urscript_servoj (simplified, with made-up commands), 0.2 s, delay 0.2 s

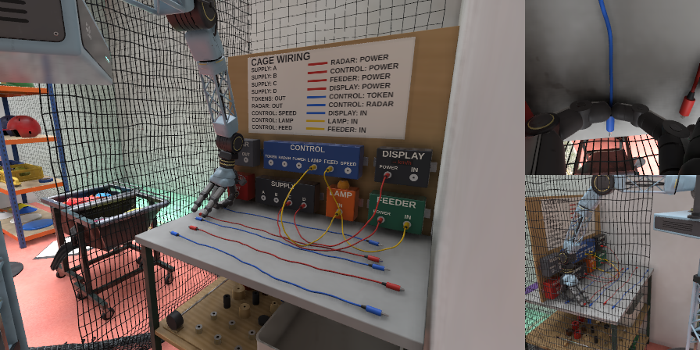R joints -51 80 0 74 -160 -28 4, 497 596 7, -12 9 -99, -87 -49 6, 0, tips 0 -14 157, 30 121 160, 0 8 160, -30 120 161. Torso joints 793. Base. Camera 228 -478 390, 38 90 -22, 92 -39 0
servoj([-0.8825, 1.3980, -0.0036, 1.2904, -2.7971, -0.4856, 0.0669])
rq_move(255)
set_thumb([0.000, -0.014, 0.157])
set_index([0.030, 0.121, 0.160])
set_middle([0.000, 0.008, 0.160])
set_ring([-0.030, 0.120, 0.161])
set_torso([0.793])
set_base([0.000, 0.000, 0.0000])

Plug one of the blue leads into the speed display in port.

servoj([-0.8469, 1.2701, 0.0139, 1.4599, -2.8212, -0.4465, 0.0661])
set_thumb([0.000, -0.010, 0.155])
set_index([0.030, 0.110, 0.168])
set_middle([0.000, 0.001, 0.156])
set_ring([-0.030, 0.110, 0.169])
set_base([0.000, 0.000, -0.0001])
